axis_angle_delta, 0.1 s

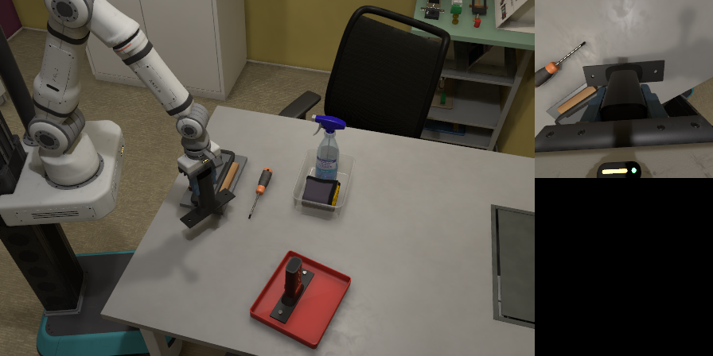R 432 -99 170, 2 -2 -100, -76 -65 0, 49. Base. Camera 551 -1079 1199, 4 69 -72, 100 -7 -1

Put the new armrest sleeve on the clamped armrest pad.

position: 0.3 5.5 2.0; rotation: -0.03 -0.07 1.00 7.5; gripper: 4.0
base: 0.0 0.0 0.0
